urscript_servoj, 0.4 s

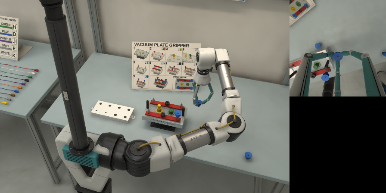R joints 93 55 -72 78 -94 107 -18, 589 -346 168, 0 0 -100, -76 -65 0, 26, tips 0 -19 198, 18 10 198, -17 9 198. Torso joints 316. Base. Camera -538 -441 1246, 69 24 -68, 31 -95 -2
servoj([1.6270, 0.9638, -1.2652, 1.3655, -1.6464, 1.8671, -0.3227])
rq_move(216)
set_thumb([0.000, -0.019, 0.198])
set_index([0.018, 0.010, 0.198])
set_middle([-0.017, 0.009, 0.198])
set_torso([0.316])
set_base([0.000, 0.000, 0.0000])

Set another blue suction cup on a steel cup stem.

servoj([1.6933, 0.8466, -1.3528, 1.4156, -1.5758, 1.8393, -0.1397])
rq_move(239)
set_thumb([0.000, -0.011, 0.196])
set_index([0.006, 0.003, 0.194])
set_middle([-0.005, 0.002, 0.194])
set_torso([0.315])
set_base([0.000, 0.000, 0.0002])
